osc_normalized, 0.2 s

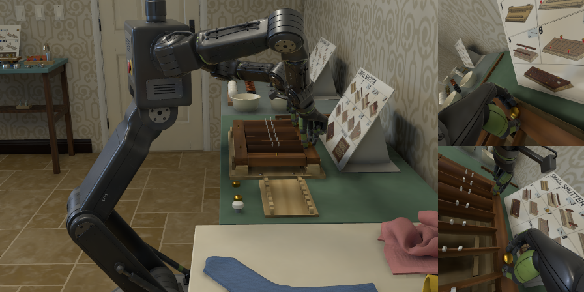R 482 -140 67, 2 1 -100, 76 65 2, 26, tips 15 26 124, 24 67 125, 6 68 125, -10 41 66, -21 39 59. L 545 110 69, 2 0 -100, -76 -64 -1, 27, tips 15 -26 125, 24 -67 125, 6 -67 125, -10 -40 66, -22 -40 59. Base. Camera -208 -1700 588, 23 93 -30, 97 -25 -2

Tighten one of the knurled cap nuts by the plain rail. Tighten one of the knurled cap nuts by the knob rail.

[0.000, 0.001, 0.002, 0.000, 0.000, 0.000, 0.45, 0.000, 0.000, 0.000, 0.000, 0.000, 0.000, 0.000, 0.000, 0.000, 0.000, -0.006, 0.002, 0.000, 0.000, 0.000, -0.004, 0.006, -0.001, -0.001, -0.001, 0.007, 0.45, 0.000, 0.000, 0.000, 0.000, 0.000, 0.000, 0.000, 0.000, 0.000, 0.000, 0.000, 0.000, 0.000, 0.000, 0.000, 0.000, 0.000, 0.000]
